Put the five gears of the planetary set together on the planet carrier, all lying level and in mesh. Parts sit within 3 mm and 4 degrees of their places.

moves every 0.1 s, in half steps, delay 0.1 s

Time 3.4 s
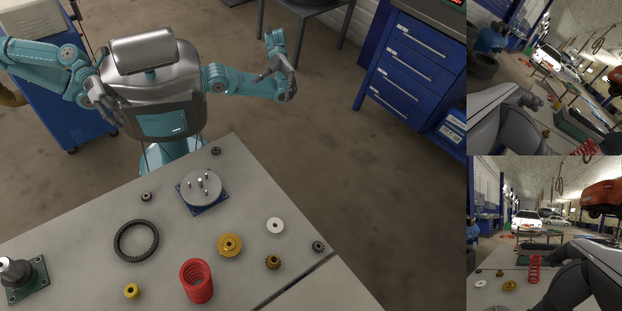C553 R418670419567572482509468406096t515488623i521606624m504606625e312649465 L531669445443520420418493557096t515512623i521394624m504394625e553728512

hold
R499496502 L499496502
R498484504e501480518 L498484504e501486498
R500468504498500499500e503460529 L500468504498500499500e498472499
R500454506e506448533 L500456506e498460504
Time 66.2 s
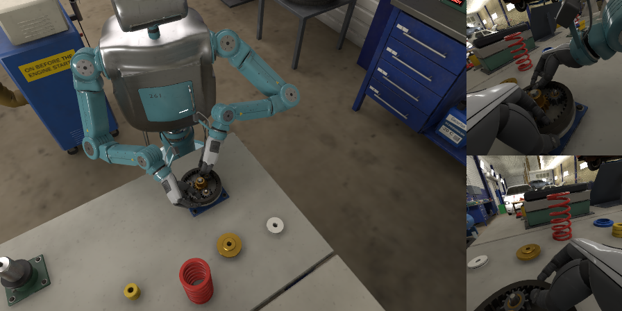C553 R470739382577564500500499400007t515531623i516560625m507545563e372735440 L470739416459591496492501600009t515471625i516438625m506457572e550712480

Rt502494501
R502500501t502494501
R502498501 L503500499
R502480501t502494501e499494488 L503486499i499495501
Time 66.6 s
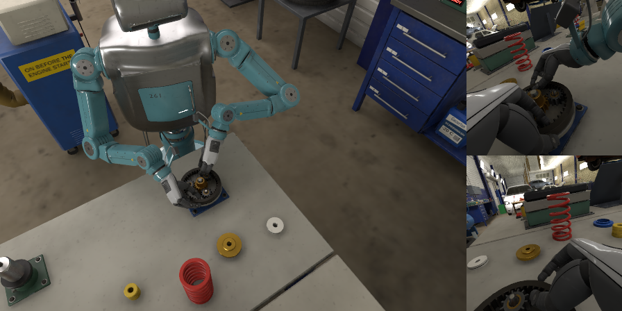C553 R470739382577564499500499400009t515529622i516561625m507545563e372735440 L470739416459591496492501600009t515470624i515437625m506457574e550712479

R497458501t502495501e501490480 L503466499
R475444497t501499501i500501500m500500501e486486478 L501442498
R447440494t499504501i500502501m500498504e463484480 L498426499i500501500
R421446493t498505501m500497505e438482486 L497414501i501503499
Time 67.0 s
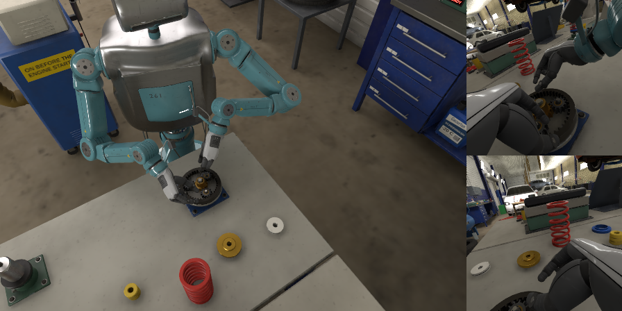C553 R466730382577564500500499400014t517524624i516562625m507545564e371733437 L471730415459591496491501600011t515470624i515433626m506457574e550709477

R406458492i499501500m500500505e421480493 L497412501
R406466492t499503500m500500504e419478498 L500420500i500502500
R414470494e424474501 L500434500
R437476496t500501500m499500502 L500452500
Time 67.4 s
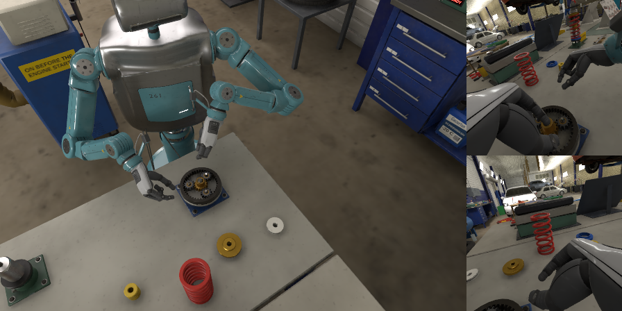C553 R447721381577564499500499400009t515529625i515563625m507543570e356729435 L470713416459591496492501600009t515470624i515436625m506457574e550702467

R459482498m499500502 L500466500
R479490497m500500502 L500482500
Rm500500502
R500500500m500500502
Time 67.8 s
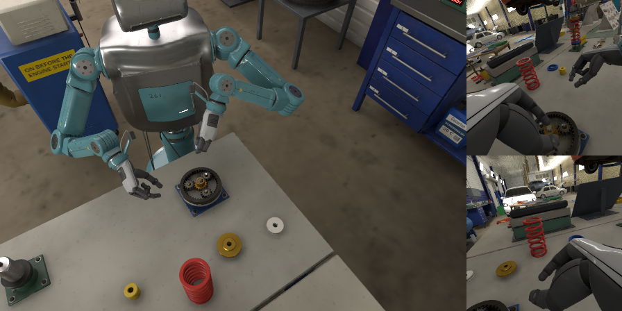C553 R439718380577564500500499400009t515530625i515564625m506543572e347725436 L470707416459591496492501600009t515470624i515436626m506457574e550698463

hold
Rm500501502
hold
hold
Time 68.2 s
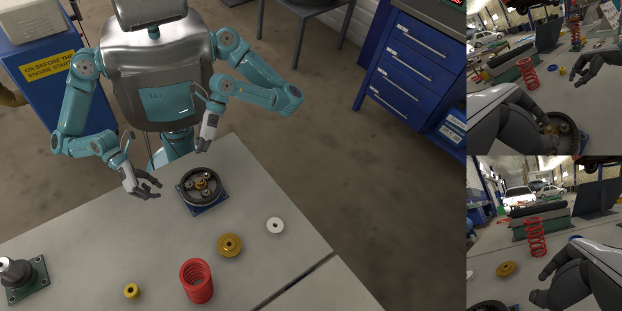C553 R440718380577564500500499400009t515530625i515564625m506543574e347725436 L470707416459591496492501600009t515470624i515436626m506457574e550698463

hold
hold
hold
hold
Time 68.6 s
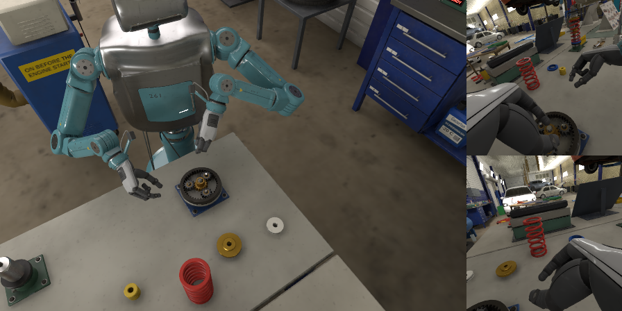C553 R440718380577564500500499400009t515530625i515564625m506544574e347725436 L470707416459591496492501600009t515470624i515436626m506457574e550698463

done
